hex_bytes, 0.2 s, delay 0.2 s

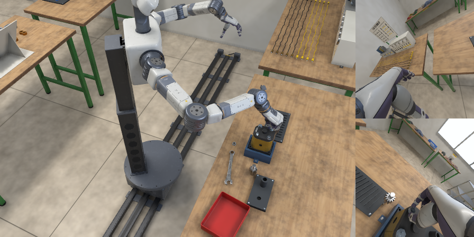R 437 1189 1046, -1 100 -1, 95 1 -32, 4, tips 15 33 124, 17 60 126, 7 44 66, -10 40 59, -21 40 54. L 297 1074 1717, 0 100 0, -99 0 -17, 96, tips 15 12 123, 21 -106 124, 4 -106 125, -13 -107 122, -28 -104 102. Base. Camera 1372, -2 73 69, 100 3 0

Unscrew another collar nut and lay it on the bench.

7F98067FE7F9809432FFF80080080080080080080180D7ED8028147EE800800800800800800800800800000800800800800800800800800800800800800800800800800800800
